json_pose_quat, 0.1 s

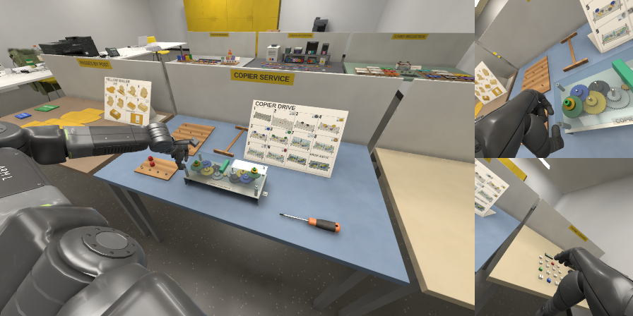R 405 -411 223, 42 2 -91, 91 5 42, 96, tips 15 -12 123, 21 106 124, 4 106 125, -13 107 122, -28 104 102. L 374 564 114, -4 0 -100, -82 -58 3, 11, tips 17 -29 106, 18 -65 108, 6 -43 74, -10 -40 66, -22 -39 59. Base. Head 37 38. Camera 77 52 596, 61 47 -64, 60 -80 -2
{"right": {"position": [0.405, -0.411, 0.223], "rotation": [0.149, 0.673, 0.707, 0.156], "gripper": 0.096, "thumb": [0.015, -0.012, 0.123], "index": [0.021, 0.106, 0.124], "middle": [0.004, 0.106, 0.125], "ring": [-0.013, 0.107, 0.122], "little": [-0.028, 0.104, 0.102]}, "left": {"position": [0.374, 0.564, 0.114], "rotation": [0.009, 0.888, -0.459, -0.017], "gripper": 0.011, "thumb": [0.017, -0.029, 0.106], "index": [0.018, -0.065, 0.108], "middle": [0.006, -0.043, 0.074], "ring": [-0.010, -0.040, 0.066], "little": [-0.022, -0.039, 0.059]}, "base": [0.000, 0.000, 0.000], "head": [0.645, 0.662]}

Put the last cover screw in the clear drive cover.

{"left": {"position": [0.374, 0.564, 0.116], "rotation": [0.009, 0.888, -0.460, -0.018], "thumb": [0.017, -0.028, 0.106], "middle": [0.007, -0.043, 0.074], "little": [-0.021, -0.039, 0.059]}}
